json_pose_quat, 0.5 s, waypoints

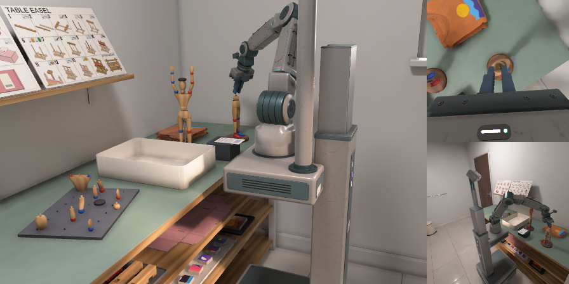R 407 -491 251, 38 -22 -90, -50 -87 0, 12. Base. Camera -361 1367 564, 42 -86 -27, -90 -43 -3
{"arm": {"position": [0.407, -0.491, 0.251], "rotation": [0.058, 0.942, -0.252, 0.215], "gripper": 0.012}, "base": [0.000, 0.000, 0.000]}

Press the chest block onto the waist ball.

{"arm": {"position": [0.377, -0.400, 0.317], "rotation": [0.059, 0.940, -0.256, 0.216]}}
